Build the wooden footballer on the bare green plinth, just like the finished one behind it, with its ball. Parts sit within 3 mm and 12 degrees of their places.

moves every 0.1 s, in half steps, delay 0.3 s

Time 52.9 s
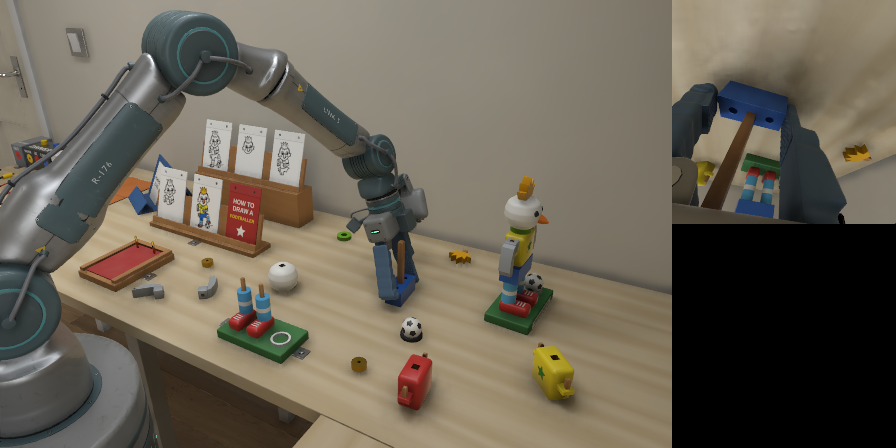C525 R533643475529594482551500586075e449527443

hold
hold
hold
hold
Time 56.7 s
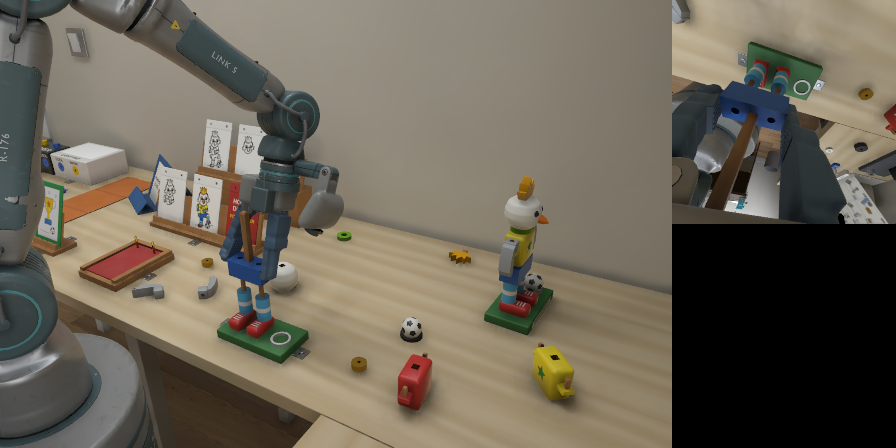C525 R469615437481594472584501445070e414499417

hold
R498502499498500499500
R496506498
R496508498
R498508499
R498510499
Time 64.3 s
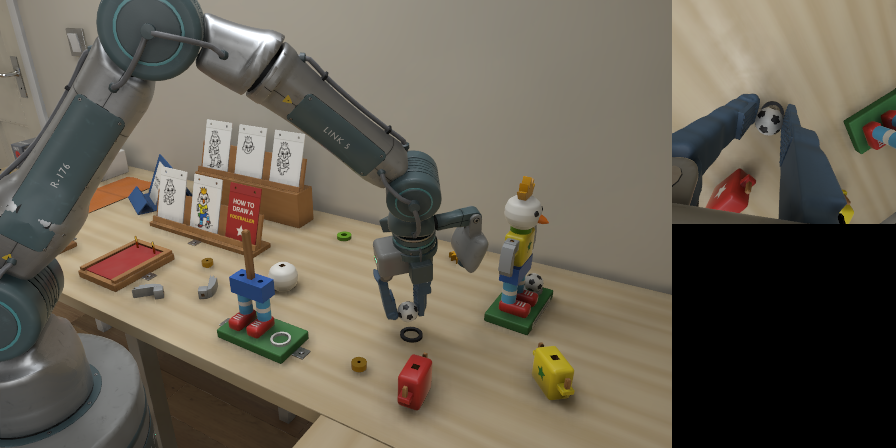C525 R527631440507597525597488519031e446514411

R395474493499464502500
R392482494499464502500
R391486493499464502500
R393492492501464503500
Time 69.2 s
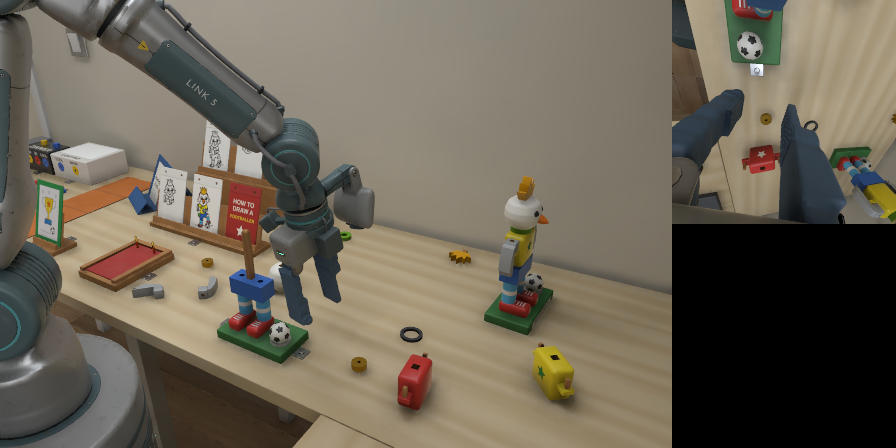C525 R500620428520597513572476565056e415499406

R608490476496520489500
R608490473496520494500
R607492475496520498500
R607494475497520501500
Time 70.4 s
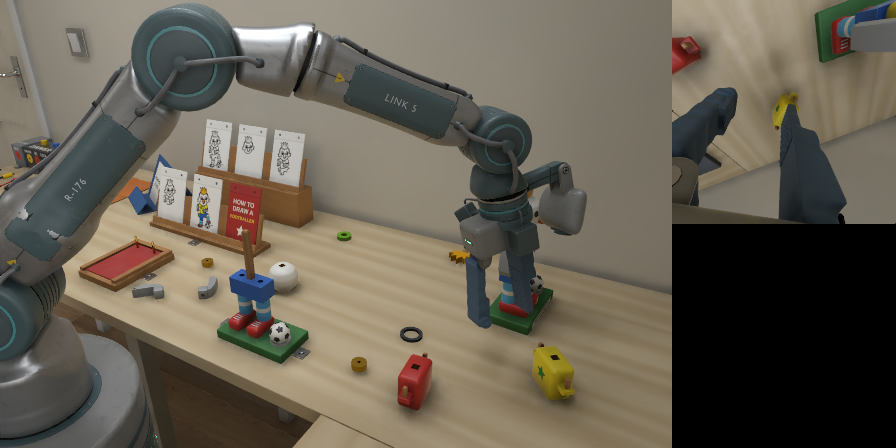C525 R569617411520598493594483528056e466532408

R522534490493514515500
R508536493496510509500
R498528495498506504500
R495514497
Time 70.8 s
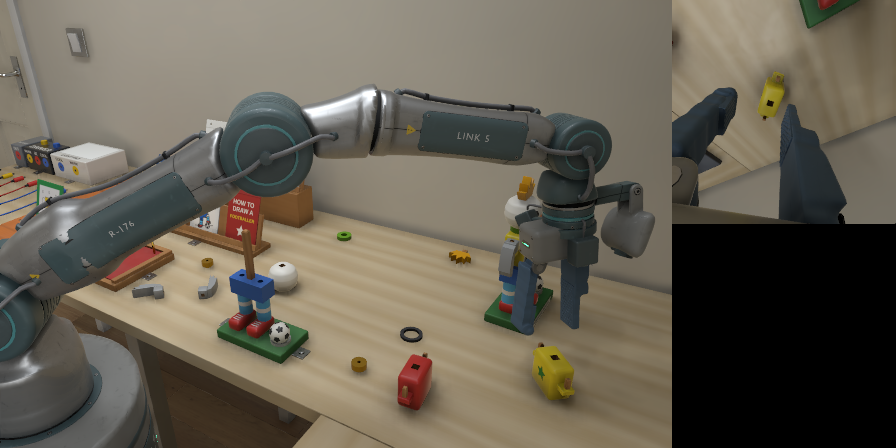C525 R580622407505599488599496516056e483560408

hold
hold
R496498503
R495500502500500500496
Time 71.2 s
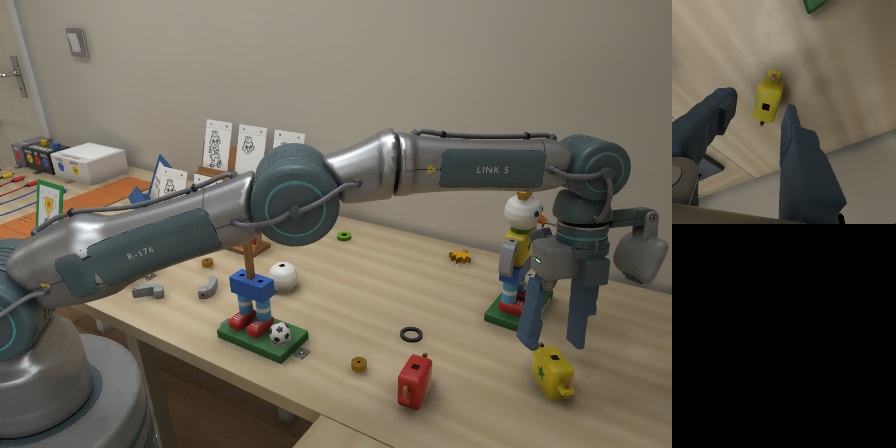C525 R581628406502599487599500512056e484566408

R492516498
R490534493498500499496
R489544490
R492544494500502500496
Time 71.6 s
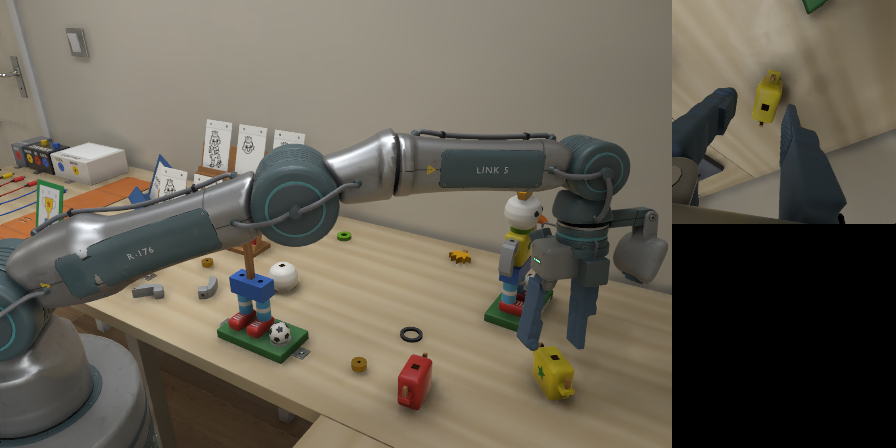C525 R581629406502599487599500512052e484565408

R494536495
R495528496500500500493
R493514497
hold
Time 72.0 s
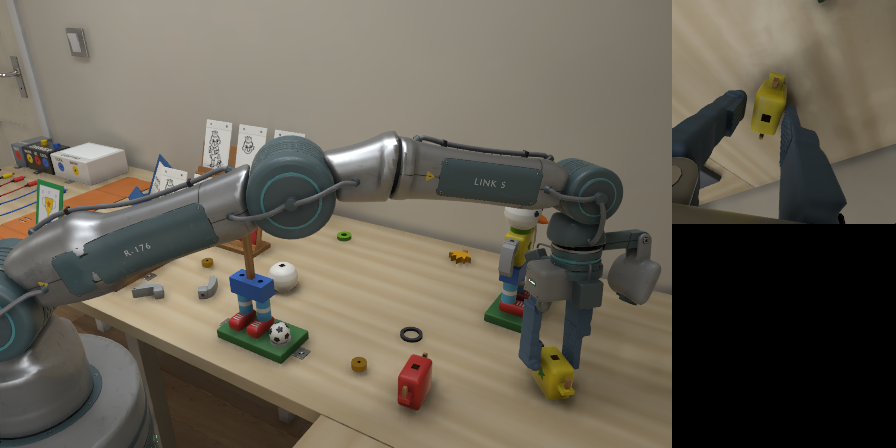C525 R580638404501599486599500511046e484564408

hold
hold
R496498500500500500485
hold
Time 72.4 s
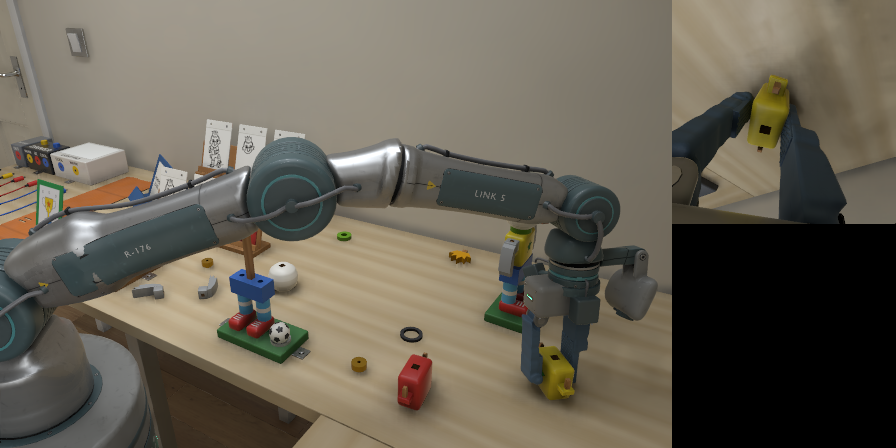C525 R579641403502599486599500511039e484563407

hold
hold
hold
hold
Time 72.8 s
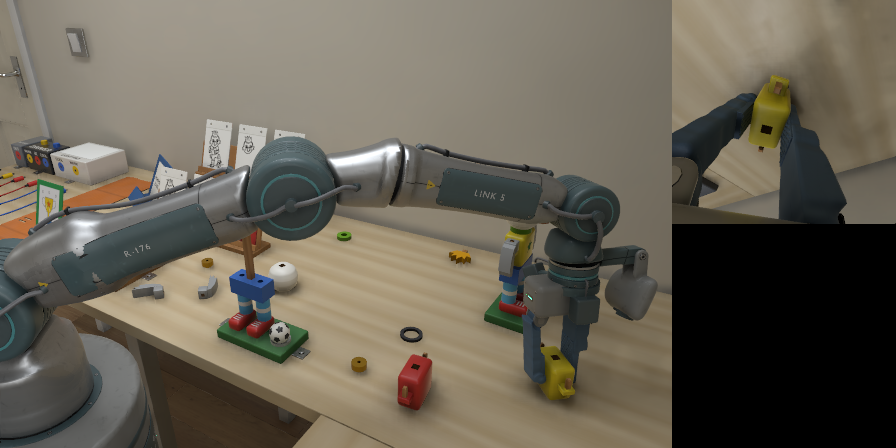C525 R579641403501599486599500511033e484563407

hold
hold
R495496502
R494496504
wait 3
R495470502502496496500
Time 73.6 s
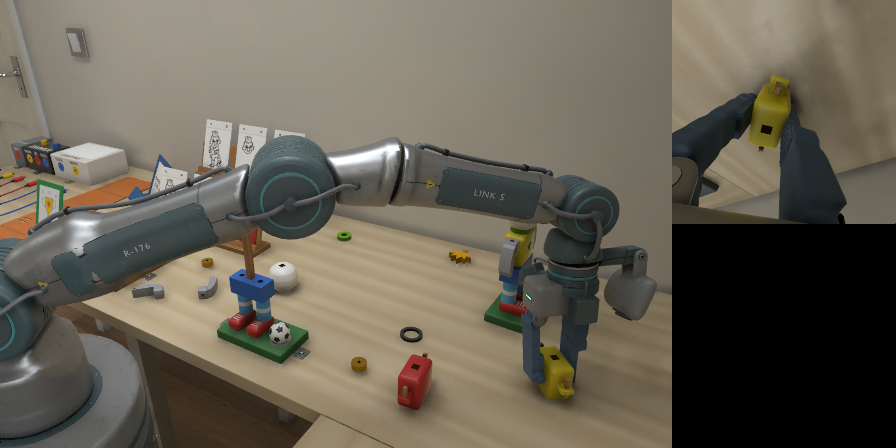C525 R579641404501599486599500511033e484563408

R489442506504490491500
R467424513509484485500
R447428524511480481500
R427430530511478481500
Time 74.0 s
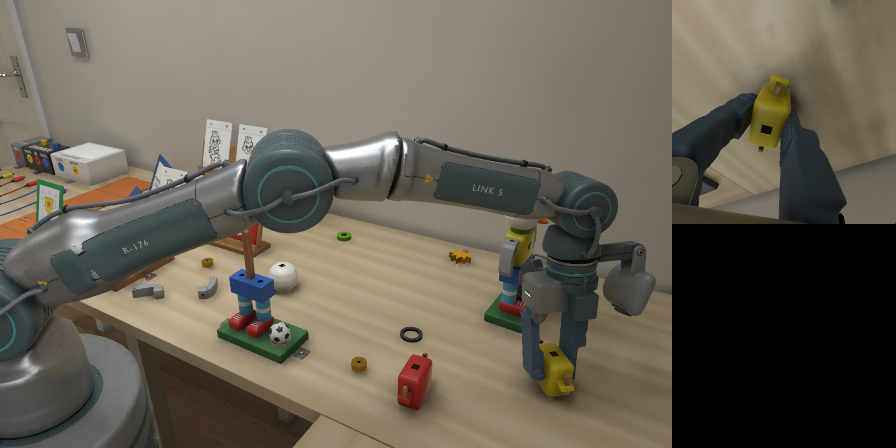C525 R578636404505599488599497515033e481556407

R415434535509478485500
R409440535506480487500
R406444536505482489500
R403448538504482491500
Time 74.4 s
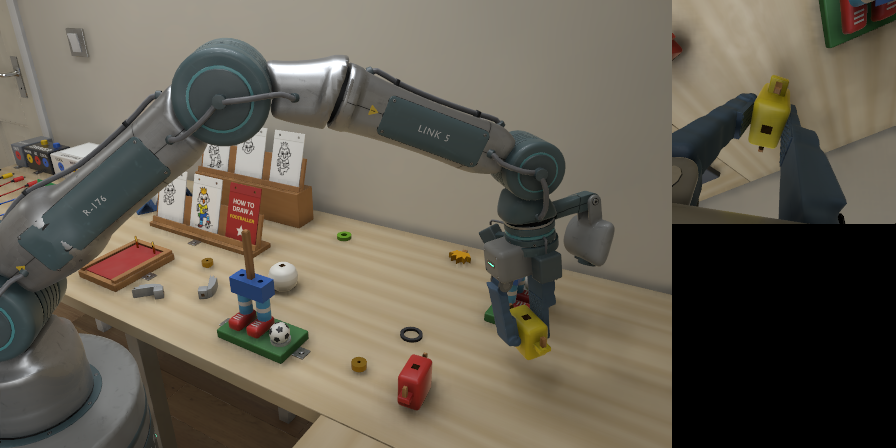C525 R564622410520598497594482529033e462527407

R403448538502482492500
R402450536501482494500
R402450536501484494500
R402452536498484495500
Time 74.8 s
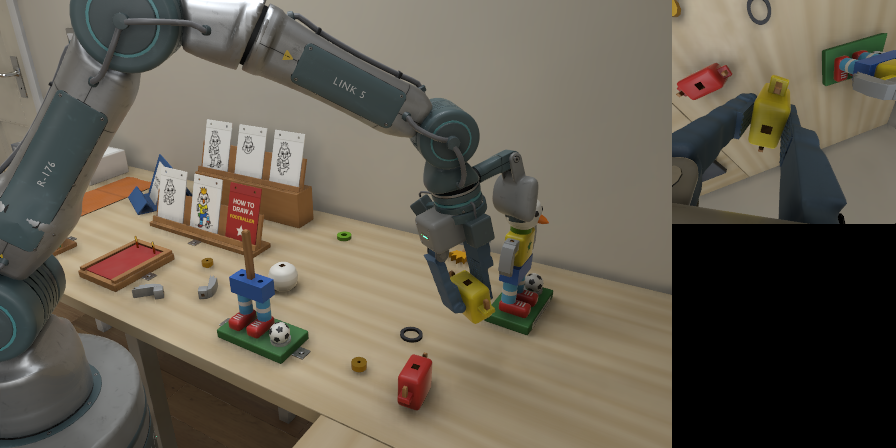C525 R545611418529596503587473541033e440509407

R401452538496484498500
R401454538496484500500
R399454537495484502500
R399456537494484504500
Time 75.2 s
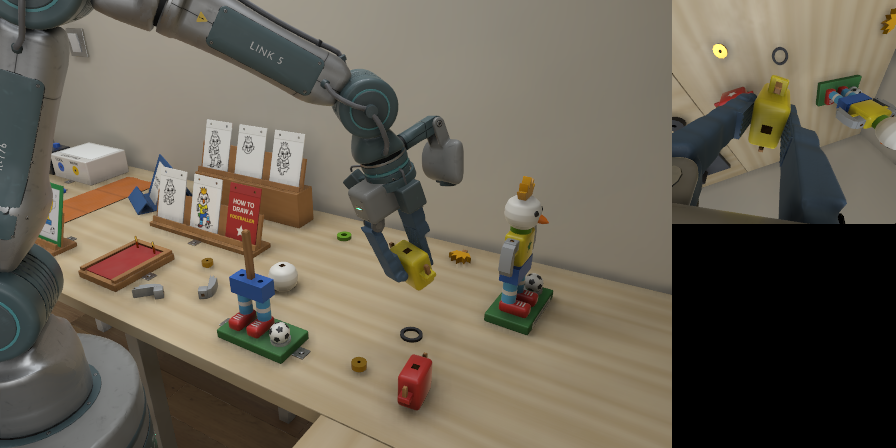C525 R524601426533594505580469552033e418500407

R399456537493484506500
R397458536492484507500
R397458536491482509500
R395462535490482513500
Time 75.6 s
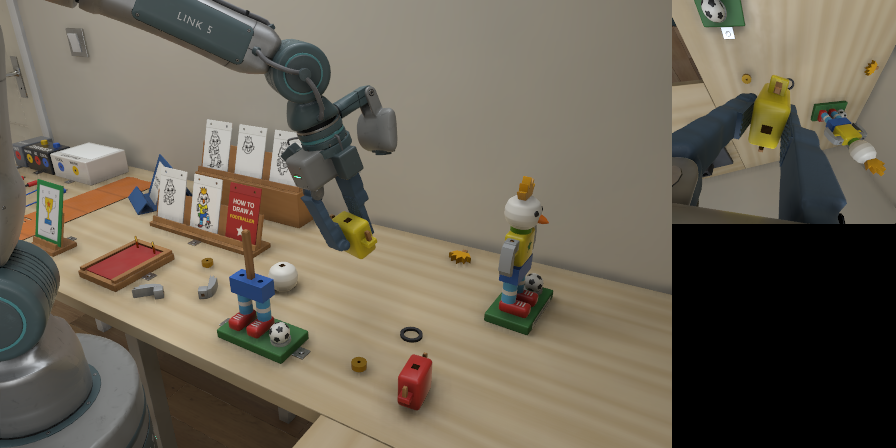C525 R503592434531595505574473562033e398496405

R395466535487482514500
R398474534486482516500
R406482531487482518500
R427500523487482518500
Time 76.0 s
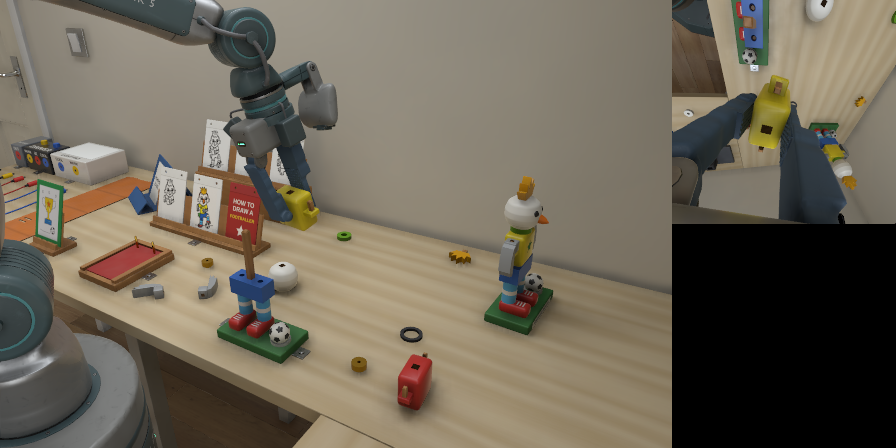C525 R481584441525597501566483573033e384495400

R451518515490484517500
R474530508491488514500
R489532504
R496522500
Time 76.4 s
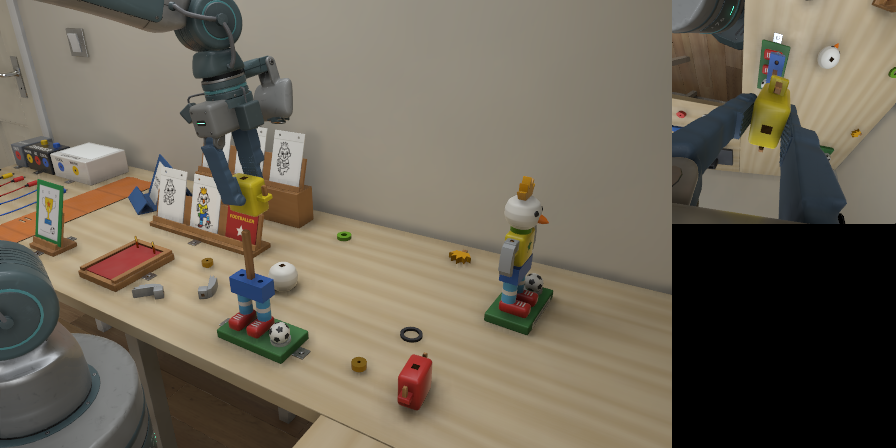C525 R465584446514599494557497582033e382495398

R496508498500500500500
hold
hold
hold
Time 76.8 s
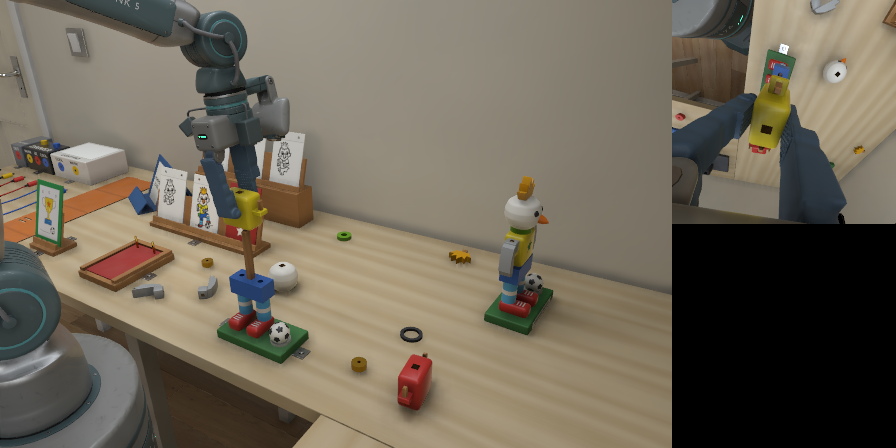C525 R464590447511599493555500583033e385495399

hold
R501496498
R502498496
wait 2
R498496499
hold
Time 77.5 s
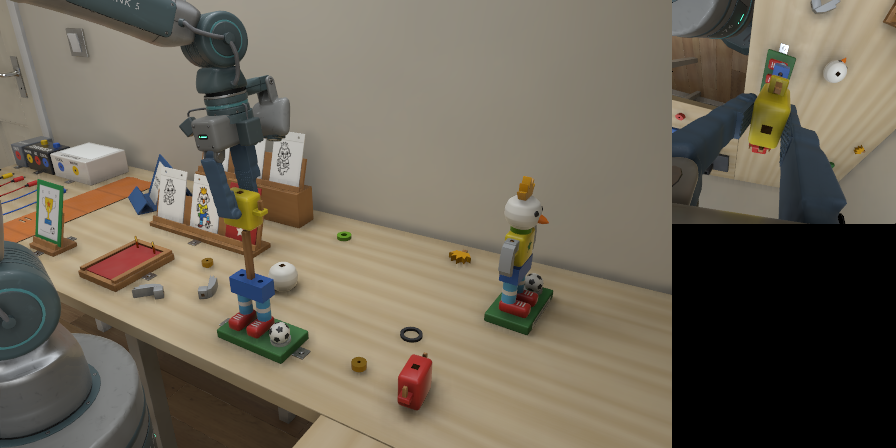C525 R465590447511599493555500583033e385495399

R499498497
R499504497500498500500
R500508496
R499508497
R499508497
R498508499
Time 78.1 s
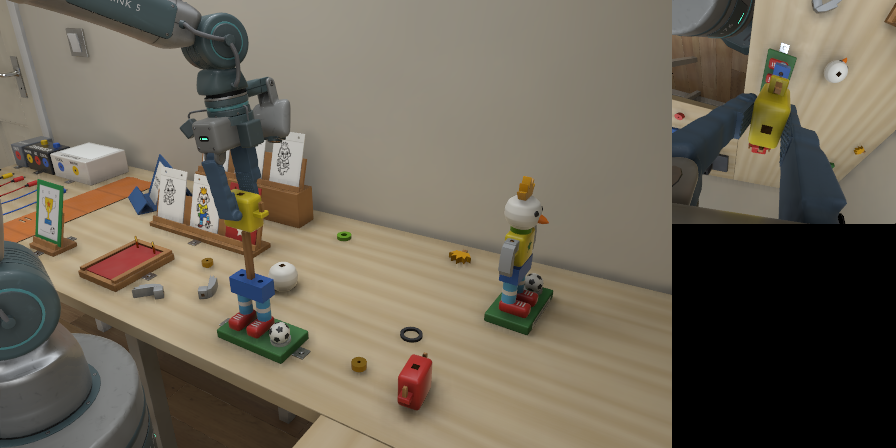C525 R465591446511599493555500584033e385495400

R498508499
R498508499
R498508499
hold
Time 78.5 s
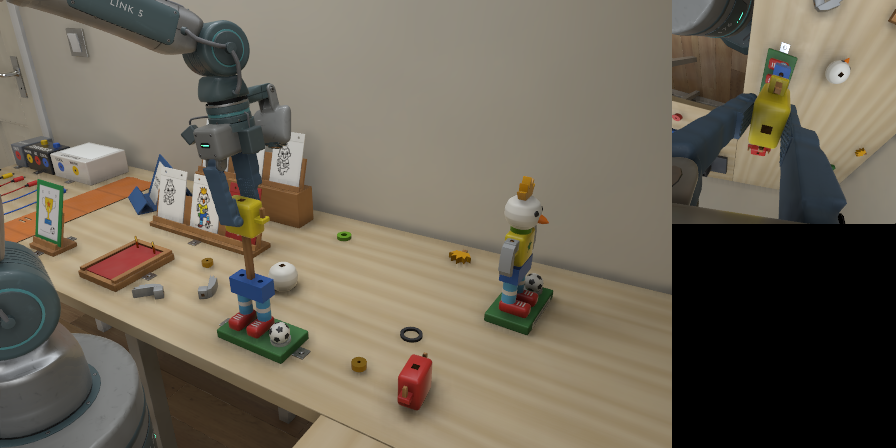C525 R465593446511599493554500584033e386495400

hold
R499500497
R499518497
R498540499
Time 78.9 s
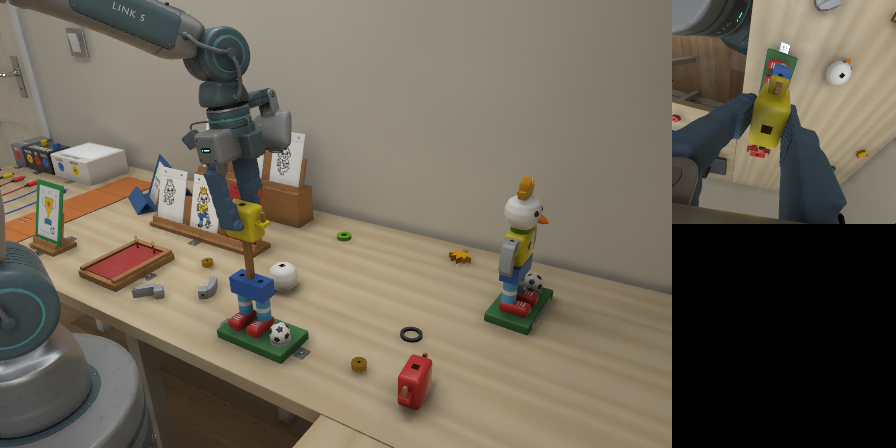C525 R465594446511599493554500584033e386495400

R498554499
R498556499
R498554499
R498548499
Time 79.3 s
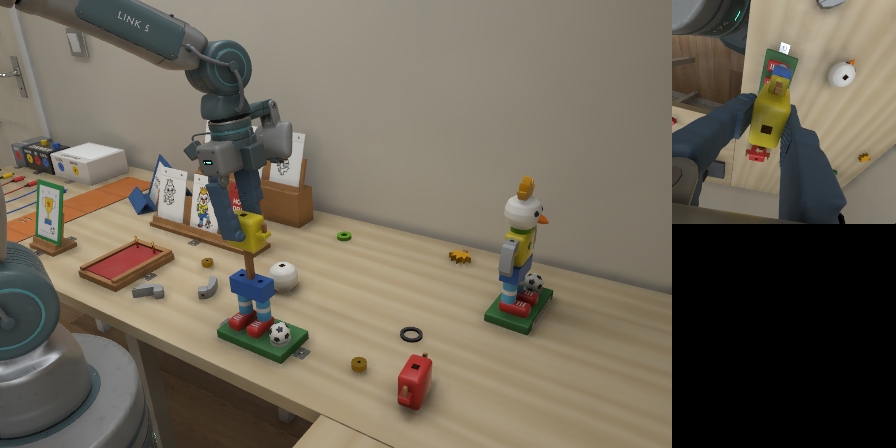C525 R465602446511599492554500584033e389495402

R498536499
R499522497
R497510496
R496502498
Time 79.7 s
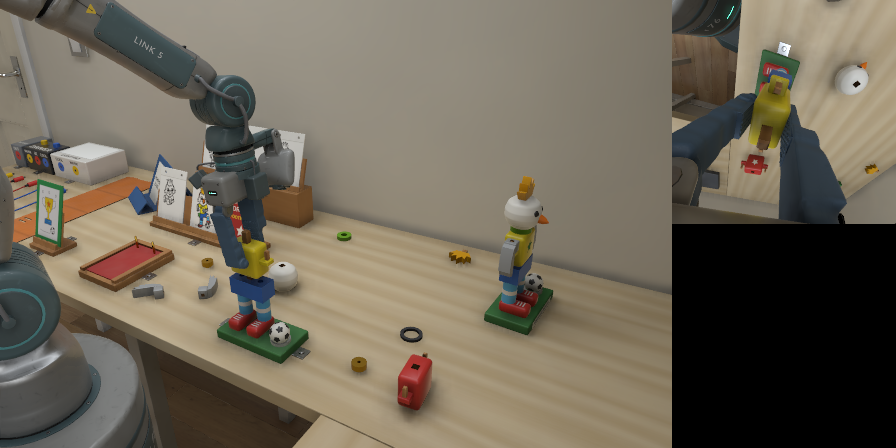C525 R465613446511599492554500584033e394495406

hold
hold
R498500499502500501510
R498498499502500501508
hold
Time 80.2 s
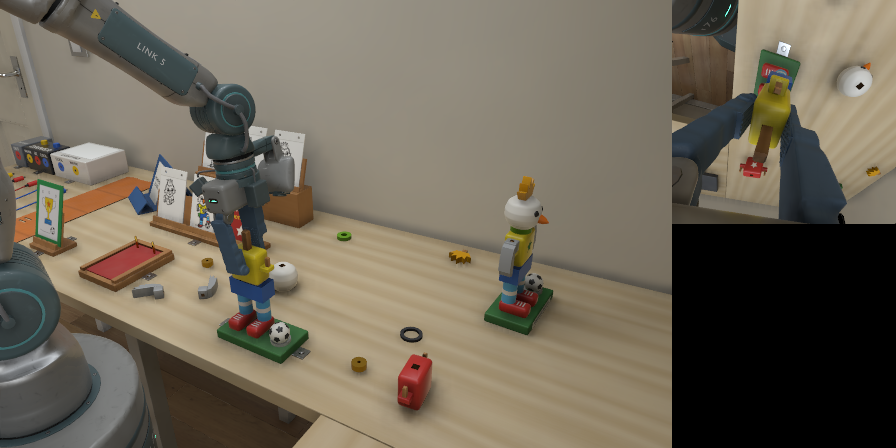C525 R465614446511599492554500584033e395495406

hold
R498498499
hold
hold
